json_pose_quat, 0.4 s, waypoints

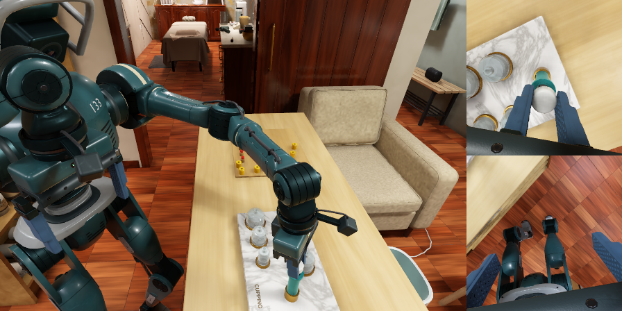R 341 -142 331, 0 0 -100, 0 -100 0, 110. L 627 60 142, 14 1 -99, -7 -100 -2, 26. Base. Camera 667 -290 637, -39 72 -57, 88 48 0
{"right": {"position": [0.341, -0.142, 0.331], "rotation": [0.001, -1.000, 0.001, 0.000], "gripper": 0.110}, "left": {"position": [0.627, 0.060, 0.142], "rotation": [0.010, -0.997, 0.035, -0.070], "gripper": 0.026}, "base": [0.000, 0.000, 0.000]}

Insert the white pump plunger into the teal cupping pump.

{"left": {"position": [0.627, 0.060, 0.138], "rotation": [0.008, -0.997, 0.035, -0.069], "gripper": 0.042}}
